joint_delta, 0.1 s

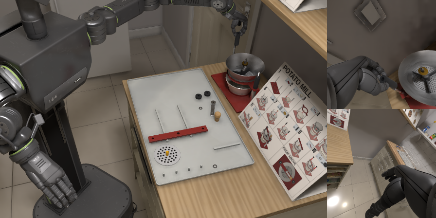R joints 142 87 -119 137 80 -80 51, 401 -298 318, 0 0 -100, 100 0 0, 81, tips 13 -10 103, 18 89 104, 3 90 105, -11 90 102, -24 88 86. L joints 83 90 -77 75 65 -64 41, 448 695 251, 4 1 -100, -62 -79 -3, 12, tips 13 -27 104, 20 -53 105, 5 -51 105, -8 -36 47, -19 -35 43. Torso joints 774. Base. Camera 848 -521 1012, -38 60 -70, 84 54 0

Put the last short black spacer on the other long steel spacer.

R500500500500500500500500 L495506499486506513486488t502485495i498509497m500507497r500501500l500500500 B500500500
